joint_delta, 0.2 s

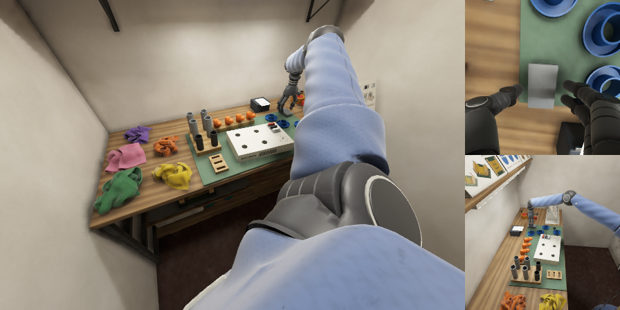R joints -59 120 -11 42 -33 59 22, 574 -1131 59, 0 0 -100, 34 94 0, 73, tips 0 -48 176, 15 47 178, -15 47 178. Torso joints 609. Base. Head -46 44. Camera 111 -69 628, 50 -51 -70, -72 -70 0

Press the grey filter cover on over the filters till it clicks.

R485495513499509494506492t500505500i500495500m500495500 B500500500
